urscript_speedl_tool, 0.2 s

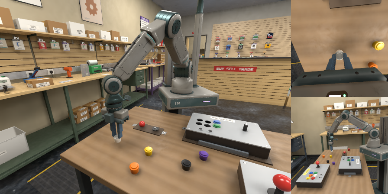R -134 331 496, 0 100 -1, 88 -1 -47, 23. Base. Camera 391, -1 31 95, 100 2 0

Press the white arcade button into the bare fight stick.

speedl(in_tool([0.115, 0.163, -0.066, 0.00, 0.00, 0.00]), a=5)
rq_move(255)
set_base([0.000, 0.000, 0.00])
